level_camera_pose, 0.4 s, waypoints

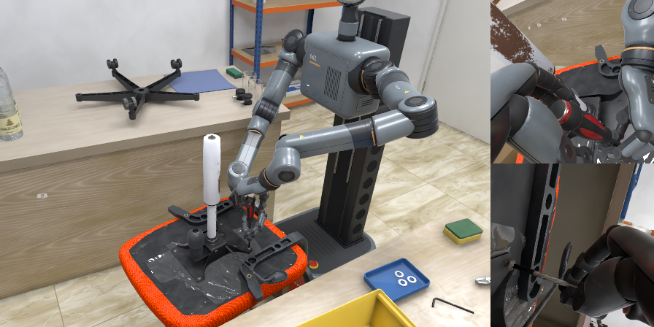R 36 888 963, -32 51 -80, 93 0 -37, 0, tips 17 43 123, 24 53 125, 6 48 125, -13 49 121. L 38 756 947, 3 100 8, 94 0 -34, 44, tips 17 -17 123, 26 -77 124, 6 -77 124, -13 -40 66. Camera 1584, 2 54 84, 100 -3 0
R509722491468551420593500463000t500500500i500500500m500500500r500500500 L509689487503600508594500466044t500500500i500500500m500500500r500500500

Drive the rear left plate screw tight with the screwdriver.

R509722491469551420593500464000t501506498i499493497m500497498 L509689487502600509599497516043t501500500i500501500
